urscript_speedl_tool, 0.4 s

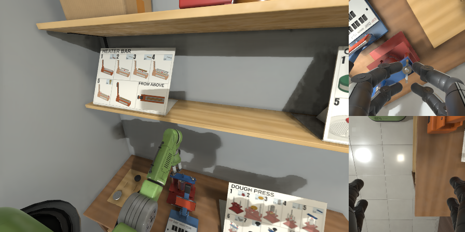R 610 642 -98, 0 100 0, 29 0 96, 126, tips 18 -74 147, 18 74 147, -18 74 147, -18 -74 147. L -9 622 446, 0 100 0, -60 0 80, 13, tips 19 14 146, 18 -14 146, -18 -14 146, -18 15 146. Base. Camera 875, 0 49 87, 100 0 0

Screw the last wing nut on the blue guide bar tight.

speedl(in_tool([0.000, 0.000, 0.000, 0.00, 0.00, 0.00]), a=5) # right
rq_move(0) # right
set_thumb([0.000, 0.000, 0.000]) # right
set_index([0.000, 0.000, 0.000]) # right
set_middle([0.000, 0.000, 0.000]) # right
set_ring([0.000, 0.000, 0.000]) # right
speedl(in_tool([0.001, -0.001, -0.002, 0.00, 0.01, -2.09]), a=5) # left
rq_move(229) # left
set_thumb([0.000, 0.000, 0.000]) # left
set_index([0.000, 0.000, 0.000]) # left
set_middle([0.000, 0.000, 0.000]) # left
set_ring([0.000, 0.000, 0.000]) # left
set_base([0.000, 0.000, 0.000])
